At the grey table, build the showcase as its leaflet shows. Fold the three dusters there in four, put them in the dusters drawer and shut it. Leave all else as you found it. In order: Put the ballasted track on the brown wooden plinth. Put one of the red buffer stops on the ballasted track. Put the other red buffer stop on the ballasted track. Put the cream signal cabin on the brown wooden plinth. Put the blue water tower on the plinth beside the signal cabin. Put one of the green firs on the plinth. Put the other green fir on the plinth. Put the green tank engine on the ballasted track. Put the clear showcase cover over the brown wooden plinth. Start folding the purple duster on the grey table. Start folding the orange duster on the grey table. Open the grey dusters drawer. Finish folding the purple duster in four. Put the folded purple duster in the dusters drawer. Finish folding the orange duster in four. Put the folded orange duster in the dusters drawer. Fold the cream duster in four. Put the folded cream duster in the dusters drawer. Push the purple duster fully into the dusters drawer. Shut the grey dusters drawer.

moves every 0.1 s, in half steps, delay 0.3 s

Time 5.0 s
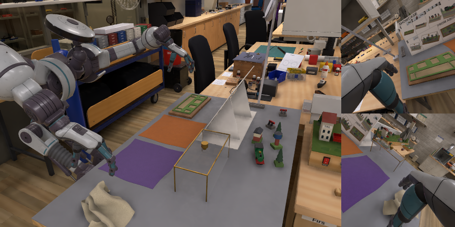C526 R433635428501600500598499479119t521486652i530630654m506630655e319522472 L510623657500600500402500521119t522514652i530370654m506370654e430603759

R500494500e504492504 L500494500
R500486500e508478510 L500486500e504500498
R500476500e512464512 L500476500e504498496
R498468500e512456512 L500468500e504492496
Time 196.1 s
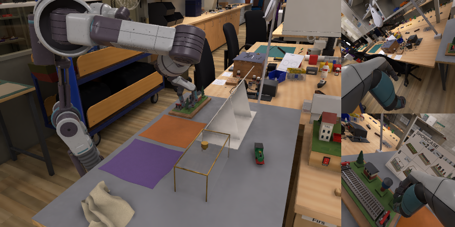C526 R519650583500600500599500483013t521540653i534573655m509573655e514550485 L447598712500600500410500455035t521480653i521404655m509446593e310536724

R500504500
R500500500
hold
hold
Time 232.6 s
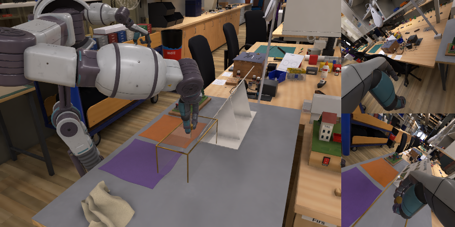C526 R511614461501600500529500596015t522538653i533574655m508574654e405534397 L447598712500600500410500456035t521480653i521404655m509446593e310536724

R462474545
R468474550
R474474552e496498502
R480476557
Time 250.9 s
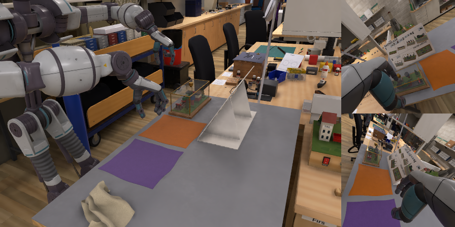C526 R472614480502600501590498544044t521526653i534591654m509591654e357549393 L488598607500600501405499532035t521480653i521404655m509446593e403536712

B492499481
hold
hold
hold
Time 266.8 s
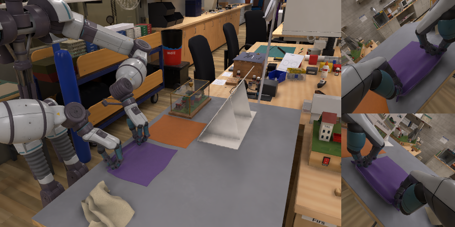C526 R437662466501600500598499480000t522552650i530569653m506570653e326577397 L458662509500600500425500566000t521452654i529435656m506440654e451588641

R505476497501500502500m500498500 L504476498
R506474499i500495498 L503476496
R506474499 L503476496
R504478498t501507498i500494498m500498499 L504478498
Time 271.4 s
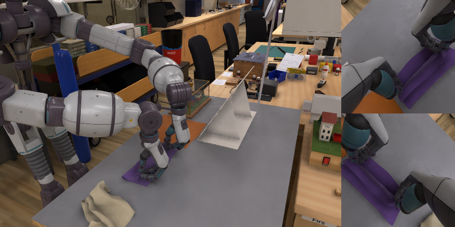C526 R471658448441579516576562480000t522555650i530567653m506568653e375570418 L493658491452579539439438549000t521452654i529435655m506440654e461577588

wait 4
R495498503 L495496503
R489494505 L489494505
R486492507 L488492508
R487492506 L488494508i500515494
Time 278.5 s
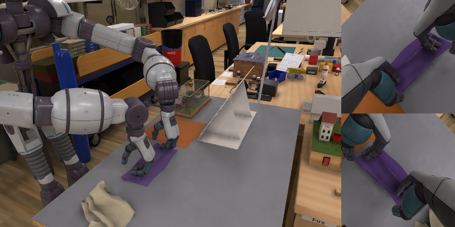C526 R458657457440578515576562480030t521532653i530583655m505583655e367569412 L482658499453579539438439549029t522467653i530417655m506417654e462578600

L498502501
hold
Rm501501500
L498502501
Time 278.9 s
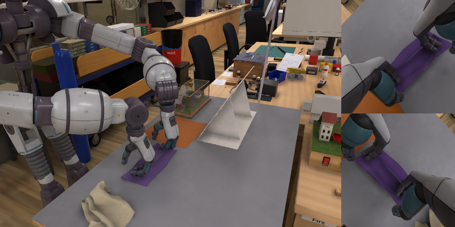C526 R458657457440578515576562480030t521532653i530583655m505583655e367569412 L482658499453579539438439549029t522467653i530417655m506417654e462578600

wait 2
L501502502
Lm500499500
hold
L500502500
Rm499501500
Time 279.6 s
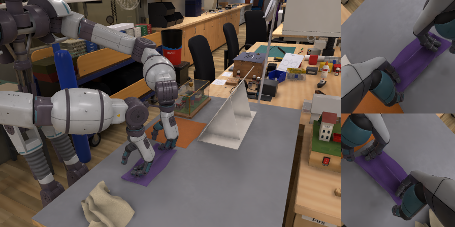C526 R458657457440578515576562480030t521532653i530583655m506583655e367569412 L482658499453579539438439550029t522467653i530417655m506418654e462578601

Lm499498501
R502502499 L502502499
R505502497m500501500 L507502497
R509500496 L511502495
R513500494 L513502494m500497501
R513500494 L513502494
R512502492 L513500494
R512500492 L511500495m500496501
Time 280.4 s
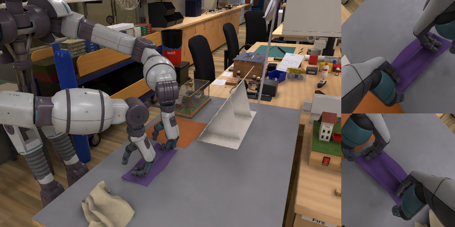C526 R459657456440578515576562480030t521532653i530583655m506583654e368569412 L483658499453579539438439550029t522467653i530417655m505418654e462578599

R510500493 L510502493
R511500495 L512502492
R513502494 L513502494
R513502494 L511502495m500496501
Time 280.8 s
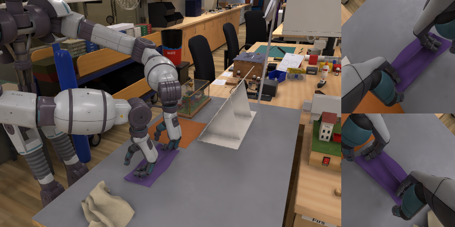C526 R461657455440578515576562480030t521532653i530583655m506583654e370569413 L485658498453579539438439549029t522467653i530417655m506417654e462578597

R513500494 L511502495
R509500496 L511502495
Rm500502501
Lm500496501
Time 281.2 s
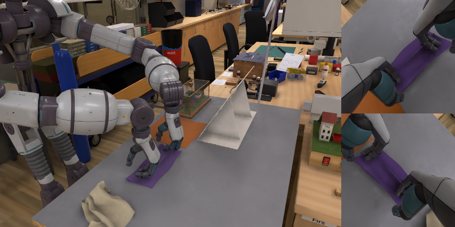C526 R463657454440578515576562480030t521532653i530583655m506583654e371570414 L487658497453579539438439549029t522467653i530417655m506417654e462578595

hold
hold
R499496498498500496500t500501500m501500500 L498496501496498497500
R496488497497500490500i500499500 L496488502492498493500i500501500m500498500
R493480499496500482500m500499500 L495480504488500488500m501500500
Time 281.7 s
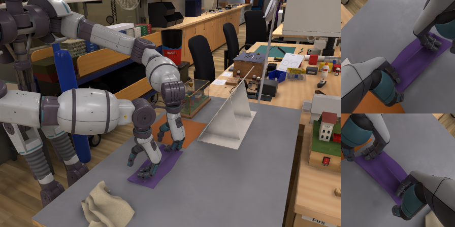C526 R464657454440578515576562480030t521532653i530583655m506584655e371570415 L489658496453579539438439549029t522467653i530417655m506417655e462578595

R488476499496500478500t500501500m499498500 L494476505483500484500t500499500m500503500
R485482501494500474500t500503499i500497499m499498499 L489482505482500480500t500497499i500502499m500502499
R485492501495498471500t500501500i500499500m500498500 L485492505482502480500t500494499i500505499m500502499
R487502500495498471500t500502500i500498500m500499500e448498470 L485500505482502480500t500501500i500501500m500501500e497502555
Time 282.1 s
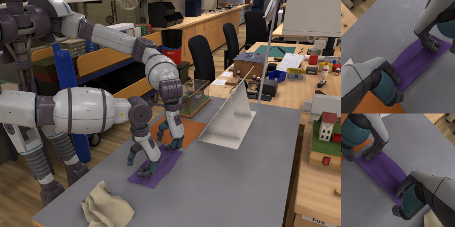C526 R464654453449585513582553478029t521533653i530582655m506583655e365568410 L488655496460586532433448554029t522467653i530418655m506416655e462577603

R488504497495498471500t500499500i500500501m500499500 L487502504481502478500t500499500i500501500m500502500
R488502499493498472500t500501500i500499500 L487502504481502478500t500502501i500499501m500500501
R487504502493496472500t500505499i500496499m500497499 L485502505481502478500t500501500
R485504501495496471500t500499500i500499499m500499500 L486502507481502478500t500497500i500503500m500501500
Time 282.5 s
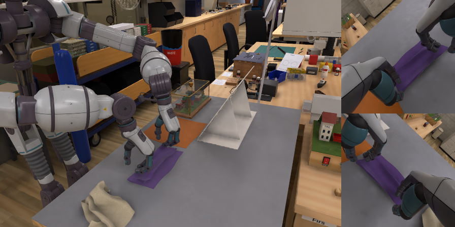C526 R462653453467594508591534477025t522535653i530580655m506581655e354567404 L486654497474594521427467560025t522464653i530420654m506418654e461578614

R485506501495496471500t500502500i500497500m500499500 L485504505481504478500t500499500i500501499
R487506500494498469500t500499501i500501501 L487508504483504477500t500499500i500502499
R489512501493498472500t500501500i500501500 L488510503483502479500i500499500m500502500
R491520500497498484500 L492520502489502487500
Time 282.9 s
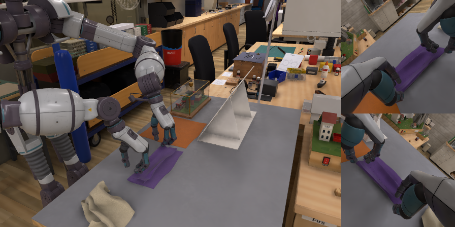C526 R460654452487599503597514479022t522536653i530578654m506580654e344570400 L484655497490599508425487565022t522463653i530422654m506419655e459581625

R496528500499498494500e492510502 L496528502
R500528500 L501528502
R502522499 L501524502
R500512500 L500514500
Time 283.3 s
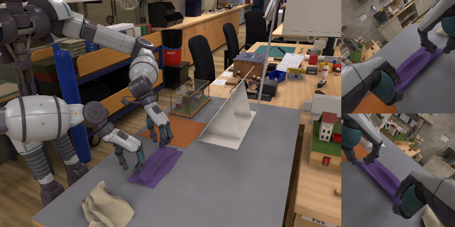C526 R458657452499600500598501480021t522537653i530579654m506580654e337573399 L482657497500600500425500567022t522463653i530421654m506421655e456585629

R500504500
hold
hold
hold
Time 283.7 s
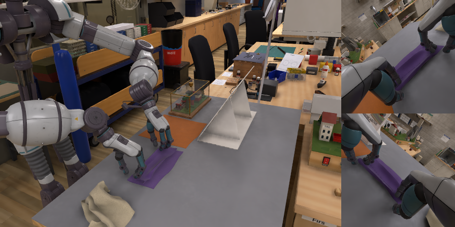C526 R459660452500600500598500480021t522537653i530579654m506580654e337574400 L482661497500600500425500567022t522463653i530421654m506421655e455586629

hold
R500502500
L500502500
R500504500 L500504500
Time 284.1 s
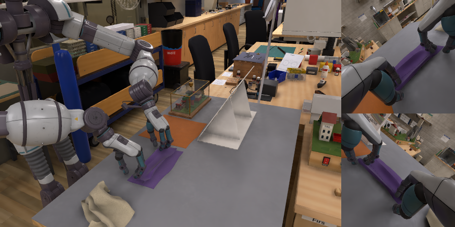C526 R459660452500600500598500480021t522537653i530579654m506580654e337574400 L482661497500600500425500567022t522463653i530421654m506421655e455586629

R500504500m500499500 L500504500i500501500m500502500
R500504500t500503500i500496500m500496500 Lt500496500i500504500m500505500
L500502500m500505500
Rm500496500 Li500505500m500505500e503494501
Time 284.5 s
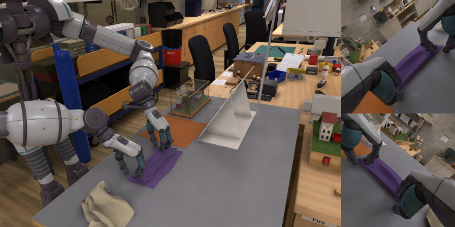C526 R459661452500600500598500480021t522537653i530579654m506579654e337575400 L482662497500600500425500567021t522463653i530422654m506422655e455587629

Rt500503500i500496500m500496500 Lt500497500i500505500m500505500
Rm500496500 Lt500497500i500505500m500505500
Rt499503500i500496500m500496500 Lt500497500i500505500m500505500
Rt499503500i500496500m500496500 Lt499497500i500505500m500505500
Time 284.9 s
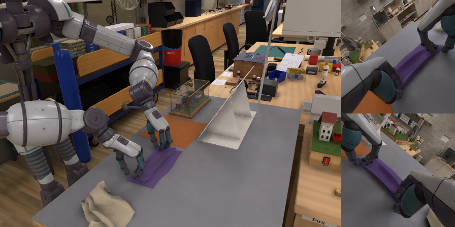C526 R459661452500600500598500480014t522540653i530575654m506575654e337575400 L482662497500600500425500567012t522459653i530427655m506427655e455586629

Rt500503500i500496500m500496500 Lt499496500i500505500m500505500
Rt500503500i500496500m500496500 Li500506500m500505500
Rt500503500i500496500m500496500 Lt500496500i500506499m500506499
Rt500503500i500496500m500496500 Lt500495500i500506499
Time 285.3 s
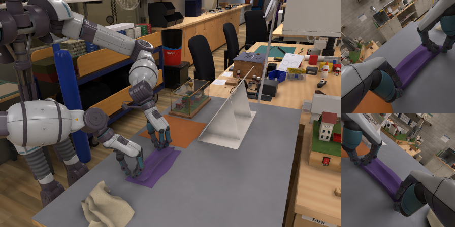C526 R459661452500600500598500480004t521545653i530569654m506569654e337575400 L482662497500600500425500567001t521455653i530433655m506434655e455586629

Rt500503500i500495500m500496500 Lt500494500
Rt500503500i500495500m500496500 Lt501492498i500506498
Rt500503500i500495499m500496500 Lt501484495i499511496m500506498
Rt500504500i500496499m500496500 Lt501478492i499516494m500509496
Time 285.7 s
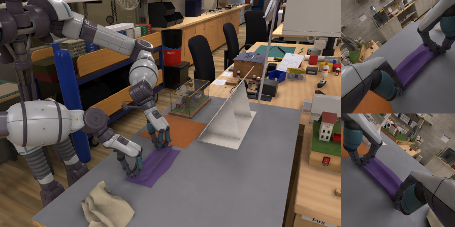C526 R459661452500600500598500480000t522547653i530565655m506565654e337575400 L482662497500600500425500567000t522455654i530436655m506437655e455586629

Rt500505500
Rt500506500 Li499515494
Rt500507499
Rt501507498i500495499m500499500
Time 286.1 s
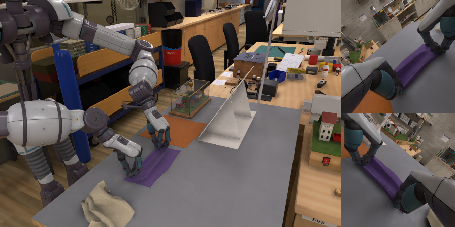C526 R459661452500600500598500480000t521549654i530563655m506561654e337575400 L482662497500600500425500567000t523454654i531437655m505440654e455586629

Rt502513495i499490496m500496498
Rt502519492i499486494m501494497
Rt503521492i499486494m501494497
Ri499488495
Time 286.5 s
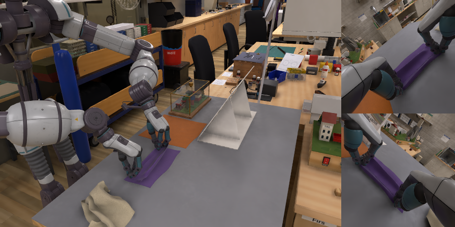C526 R459661452500600500598500480000t520550654i530561654m506560654e337575400 L482662497500600500425500567000t523454654i531437655m505440654e455586629

hold
Rt503521493
hold
hold
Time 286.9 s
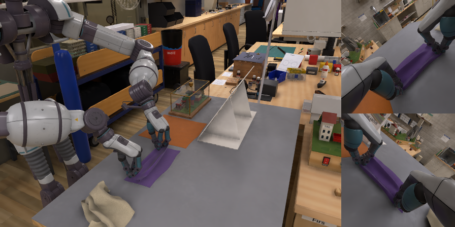C526 R459661452500600500598500480000t520551653i530562655m506558653e337575400 L482661497500600500425500567000t523454654i531437655m505440654e455586629

R502496499 L503498501
R504488498 L503490501
R505480497 L504480498
R505474497t503519493 L505474496
R504470498 L505470496
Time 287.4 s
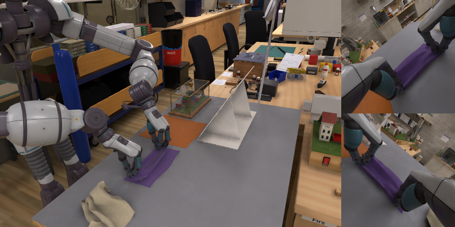C526 R459659452500600500598500480000t520551654i529563655m506559653e337574400 L482660497500600500425500566000t522453654i531437655m505442653e455585629

R505468497 L505470497
R505470497t501500500i501500500m500506501 L505468497
R505472497i500501500 L505472497
R504478498 L504478498
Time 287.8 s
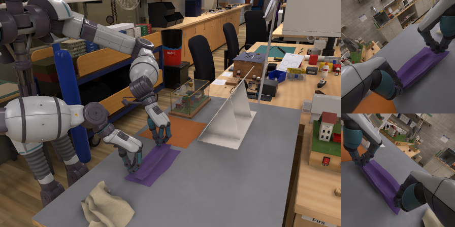C526 R460653451500600500598500480000t520551654i529563655m506559653e337572399 L484654497500600500425500567000t522453654i531437655m505442653e457583629

R504484498t501503499i500499499m500501501e503486496 L502484499
R502492499i500498499 L502490499
hold
L500502500
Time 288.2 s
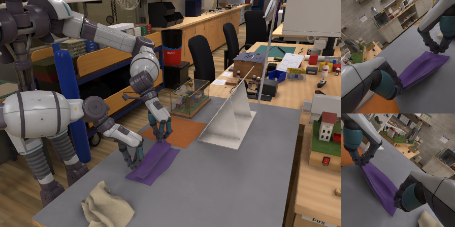C526 R461649451500600500598500480000t520551654i530565655m506564655e338570398 L484649496500600500425500567000t522453654i531437655m505442653e457581629

hold
hold
Rt501502499i500499499
hold
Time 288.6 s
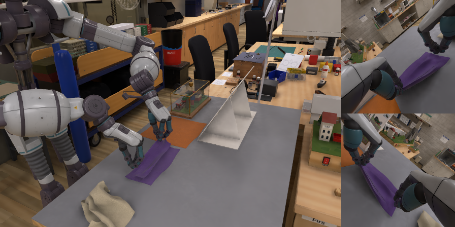C526 R461649451500600500598500480000t520551653i530565655m506564655e338569398 L484649496500600500425500567000t522453654i531437655m505442653e457581629

Ri500498499
Rt501503499i500497499m500499499
Rt501504499
hold
hold
hold
Rt501503499
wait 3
R500502504499502498500
R500506509498502496500t501498500i500502500m500504500
R498510514498504496500t501490500i500510500m500512501
R498512519499504494500t500497500i500502500m500503500
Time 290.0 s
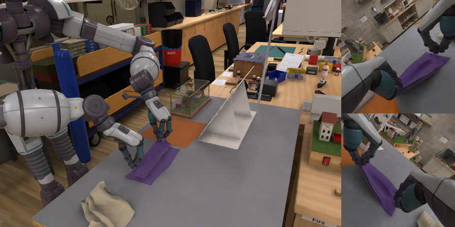C526 R461649451500600500598500480000t520551653i530565655m506564654e338569398 L484649496500600500425500567000t522453654i531437655m505442653e457581629

R498514523499504494500t500496500i500503500m500503500
R498514523497504495500t500497500i500502500m500501500
R499516521497504495500t500494500i499506500m500506500
R500518518499504494500t500498500i499502500m500502500
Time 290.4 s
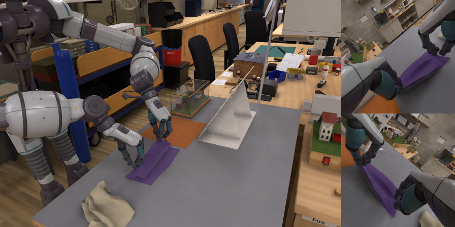C526 R461651454503600499597497477004t521546653i530571655m506570655e338573399 L484649496500600500425500567000t522453654i531437655m505442653e457581629

R500524513t500497500i500503500m500504500
R500526509t501495500i500505500m500506500
R500524504
R499524503e506506504
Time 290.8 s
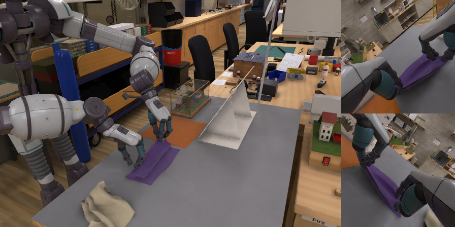C526 R461654458507600498596493474011t521542653i530574655m506574654e339577401 L484649496500600500425500567000t522453654i531437655m505442653e457581629

R499520503
R501514502
hold
R500502500
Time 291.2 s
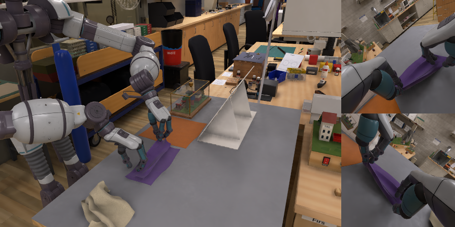C526 R461660459507600498596493474022t522537653i530579655m506580654e339579402 L484650496500600500425500567000t522453654i531437655m505442653e458581629

hold
hold
R500502500
R500506500
R500508500
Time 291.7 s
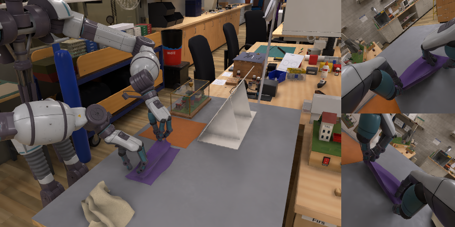C526 R461661459507600498596493474022t522537653i530579655m506580654e339579402 L484649496500600500425500567000t522453654i531437655m505442653e458581629

hold
hold
Rt500499501
hold
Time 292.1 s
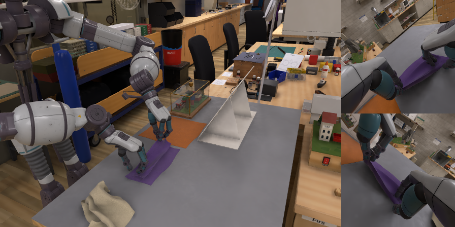C526 R461661459507600498596493474021t521537653i530579655m506580654e339579402 L484649496500600500425500567000t522453654i531437655m505442653e458581629

Rt500498501
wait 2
R499504498t500503500i500496500m500497500
Rt500504500i500495500m500495500
Rt500505500i500494500
Rt500505500i500494500m500495500
R502504499t500505500i500494500m500495500
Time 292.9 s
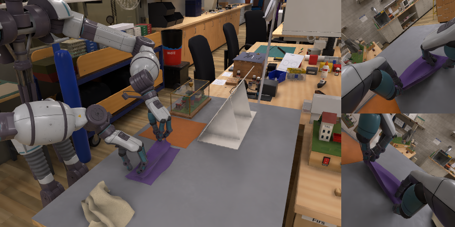C526 R461661459507600498596493474019t521538653i530578655m506578654e339579402 L484650496500600500425500567000t522453654i531437655m505442653e458581629

Rt500505500i500494500m500495500
Rt500505500i500493500m500495500
Rt500506500i500493500m500495500
Rt500506500i500492499m500495500
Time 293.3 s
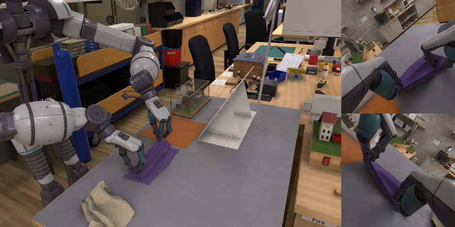C526 R461661459507600498596493474008t521543654i530571655m506572655e339579402 L484649496500600500425500567000t522453654i531437655m505442653e458581629

Rt500507499i500493498m500495500
Rt500507499m500495499
Rm500499499
Rt501510497i500495498m500498499
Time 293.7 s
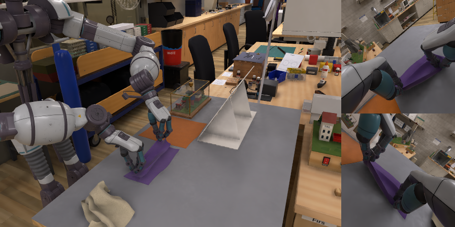C526 R461661459507600498596492474000t521548654i530564655m506566655e339580402 L484649496500600500425500567000t522453654i531437655m505442653e458581629

Rt502517494i499490496m500497498
Rt502521492i499487495m500495498
Ri499488495
hold
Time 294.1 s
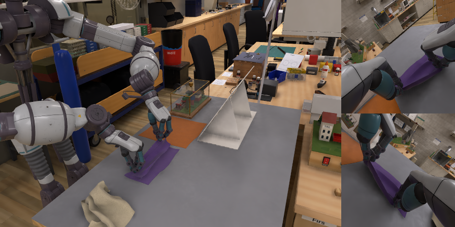C526 R461661459507600498596493474000t520549654i530561654m506562653e339580402 L484649496500600500425500567000t522453654i531437655m505442653e458581629

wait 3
R502498499
R501494497
R503488496499500503500
R503482496t504520493
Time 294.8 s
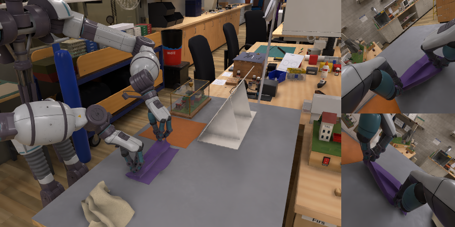C526 R461661459507600498596493474000t519550654i530560654m506561653e340580402 L484649496500600500425500567000t522453654i531437655m505442653e458581629

R506478499502498504500
R505478497
R505476497501500502500
R504478498499500503500t502502500i499504501m500504502
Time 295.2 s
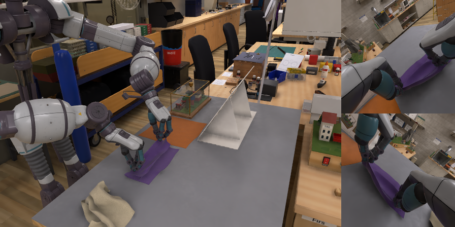C526 R462658459505600498597494475000t519550654i530560654m506561653e340578402 L484649496500600500425500567000t522453654i531437655m505442653e458581629

R504484500
R504488498501500502500t502502499i500505501
R502494499501500502500t502502499
hold
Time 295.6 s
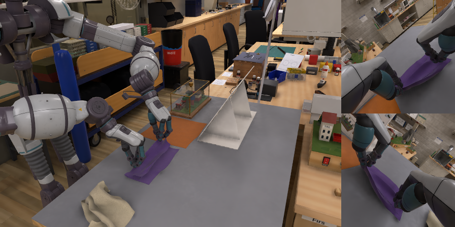C526 R463653458504600498597496475000t519548654i529561654m506564655e341575401 L484649496500600500425500567000t522453654i531437655m505442653e458581629

Rt501503499
hold
Ri501503500
Ri501503500
Ri501503500m500500499
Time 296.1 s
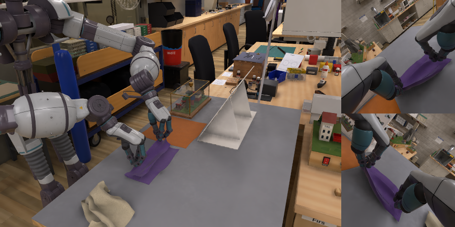C526 R463652458503600499597497475000t519548653i531561654m506563654e342575401 L484649496500600500425500567000t522453654i531437655m505442653e458581629

Ri500504500
Ri500504500
Rt502504499i500503500m500499500
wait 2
Rt501503499i501504500
Ri501504500
Ri501504500
Rt501504499i500503500
Ri500503500
Ri500504500
Ri500504500
Rt501503499i501504500
Ri501504500
Ri501504500
Ri500503500
Rt501504499i500503500
Ri500503500
Ri501504500
Ri501504500
Ri501504500
Rt501503499i500504500
Ri500504500
Ri500504500
Ri501504500
Rt501504499i501503500
Ri501503500
Ri500504500
Ri501507501
R501498497500498500500t501502499i501508502m500501500 L498502501
R502496495500492500500i501504500 L496506502
R503494492501484502500t501497500i501507501m500504501 L493512503
R505492491501478502500t501495500i501508500m500505500e497474490 L489516505499498498500
R506490488501476502500i500508500m500504500e497470490 L487520506
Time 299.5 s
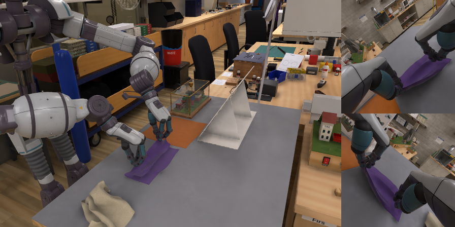C526 R463652458503600499598497479000t519549653i531563655m506564654e341574401 L484650497500600500425500567000t522453654i531437655m505442653e457581629

R507490486501474502500i499505499e497470490 L486524507
R507490486501472502500t501498500i499504499m500503500e497470490 L487522506
R505490487501470502500i499503500 L486524507
R507488486501472502500t501496500i500505500m500505500 L487522506
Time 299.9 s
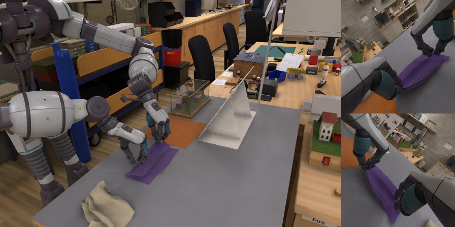C526 R464650456502600499600498494004t520545653i531570655m506569654e341569399 L482654498501600500425501566000t522453654i531437655m505442653e456583630

R507488488501474502500i500504500 L487522506
R506492490501478502500t500496500i500504500m500505500 L489518505
R503492492501482502500t500495500i499505500m500507500 L493512503
R502496495501488502500t500492500i499508500m500509500 L497508504
